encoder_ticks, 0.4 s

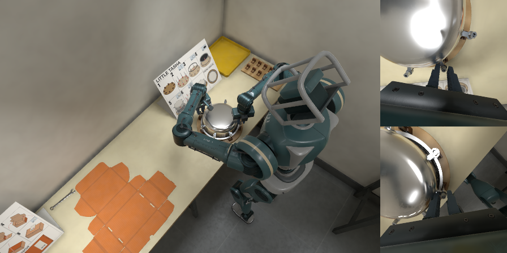R joints 62 20 -83 119 65 -100 129, 302 -19 103, 0 0 -100, -54 -84 0, 18. L joints 84 25 -99 84 85 -78 -134, 505 103 104, 0 0 -100, 23 97 0, 18. Torso joints 474. Base. Camera -118 605 1381, 40 -27 -88, -65 -76 -6
2751,2276,1098,3407,2789,915,3513,18,3001,2337,927,2999,3019,1157,519,18,474,0,0,2048

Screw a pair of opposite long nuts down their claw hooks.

2828,2280,1025,3408,2830,984,2939,18,2993,2338,936,2996,3015,1152,1121,18,474,0,0,2048
